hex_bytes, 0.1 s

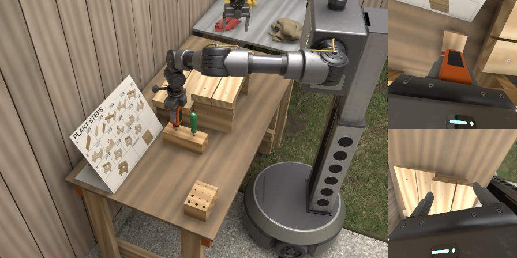R 197 1025 1736, 0 100 0, 100 0 5, 95. L -75 1183 1293, 0 100 0, 42 0 91, 42. Base. Camera 1338, 0 70 72, 100 0 0

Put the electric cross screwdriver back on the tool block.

80080080080080080023B800800800800800800670800800800
